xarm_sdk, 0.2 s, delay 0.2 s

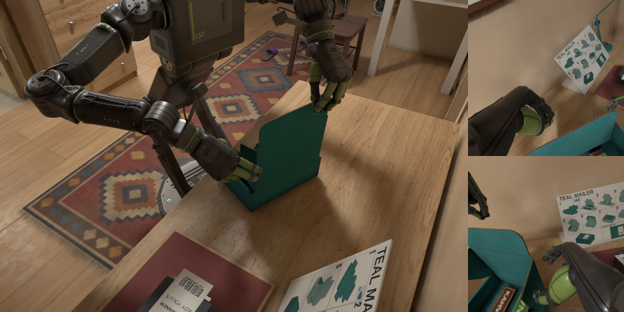R 540 -230 190, 4 71 -70, 100 -9 -3, 60, tips 15 9 124, 24 84 125, 6 84 125, -10 40 66, -21 39 60. L 607 -75 312, 2 -22 -98, -99 10 -5, 0, tips 15 -43 123, 24 -50 125, 6 -49 125, -10 -41 65, -21 -39 58. Base. Camera 997 -627 752, -59 46 -67, 64 77 -3
right.set_servo_cartesian([540.0, -230.4, 189.7, -177.6, -45.3, 83.2])
right.set_gripper_position(533)
right.move_thumb(15.0, 9.0, 124.1)
right.move_index(23.6, 84.2, 125.2)
right.move_middle(6.4, 84.3, 125.2)
right.move_ring(-10.0, 40.0, 66.1)
right.move_little(-21.2, 39.1, 59.7)
left.set_servo_cartesian([607.1, -74.6, 312.2, -177.3, -12.4, -96.1])
left.set_gripper_position(0)
left.move_thumb(15.2, -42.8, 123.4)
left.move_index(23.7, -49.8, 125.0)
left.move_middle(5.9, -49.4, 124.6)
left.move_ring(-9.7, -40.6, 64.7)
left.move_little(-21.2, -39.0, 58.5)
base.move(0.0, 0.0, 0.0)

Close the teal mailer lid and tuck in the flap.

right.set_servo_cartesian([539.7, -229.9, 189.9, -177.7, -45.2, 83.2])
right.move_thumb(14.9, 8.5, 124.1)
right.move_index(23.2, 83.9, 125.9)
right.move_middle(6.4, 84.4, 125.1)
right.move_ring(-10.1, 40.6, 65.2)
right.move_little(-21.0, 39.2, 59.7)
left.set_servo_cartesian([604.9, -73.8, 288.8, -177.0, -12.4, -96.0])
left.move_thumb(15.2, -44.7, 122.2)
left.move_index(23.1, -48.7, 125.0)
left.move_middle(6.5, -48.7, 124.5)
left.move_ring(-9.7, -40.6, 60.4)
left.move_little(-20.7, -39.2, 54.5)
